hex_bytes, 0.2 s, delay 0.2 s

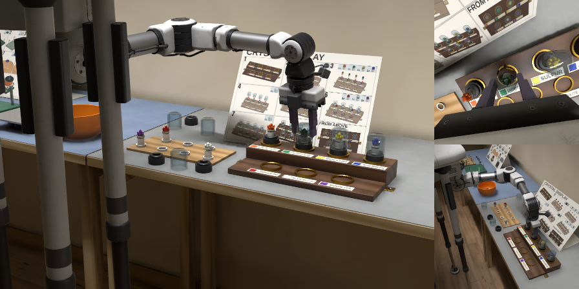R 230 456 1612, 12 98 14, 77 -1 -64, 43. Base. Camera 1355, 0 29 96, 100 0 0

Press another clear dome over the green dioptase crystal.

8017FF7F9800800800B25800800800
